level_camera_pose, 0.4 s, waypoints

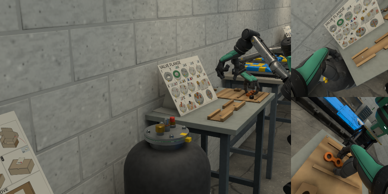R 658 551 2125, 0 100 0, 82 0 -57, 41, tips 15 19 124, 24 75 126, 6 75 125, -10 40 66, -21 39 59. L 385 336 1599, 1 100 0, 81 -1 -58, 44, tips 15 -17 125, 24 -76 125, 6 -77 125, -10 -40 66, -22 -39 60. Base. Camera 567, -1 26 97, 100 3 0
R664638781500600500582500443041t500500500i500500500m500500500r500500500l500500500 L596584650501600500581499442044t500500500i500500500m500500500r500500500l500500500 B500500500

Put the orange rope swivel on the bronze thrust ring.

R664638781500600500582500443028t500507500i500491500m500493500r500500501l500499500 Ll500500499
